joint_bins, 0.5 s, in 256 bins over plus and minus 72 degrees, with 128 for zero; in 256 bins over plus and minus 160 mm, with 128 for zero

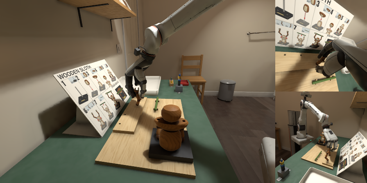R joints 8 18 97 -7 41 -12, 692 -51 104, -13 6 -99, 98 -13 -14, 32, tips 21 38 176, 33 91 178, 8 91 178, -14 57 94, -30 55 84. Torso joints 409. Camera 315 462 360, 55 -75 -35, -82 -57 -6

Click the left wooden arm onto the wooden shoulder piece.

128 129 128 128 127 128 30 128 134 128 128 121 128 129 121 128 128 128 128 128 128 128 128
